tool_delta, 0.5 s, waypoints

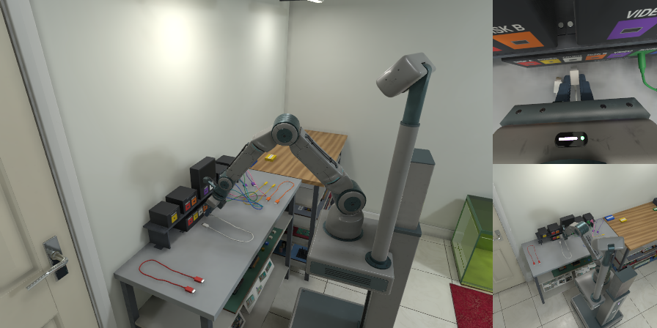R -181 798 1187, -45 87 21, 43 0 90, 16. Base. Camera 848, 0 42 91, 100 0 0

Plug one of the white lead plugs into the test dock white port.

R510498504501501500484 B500500500
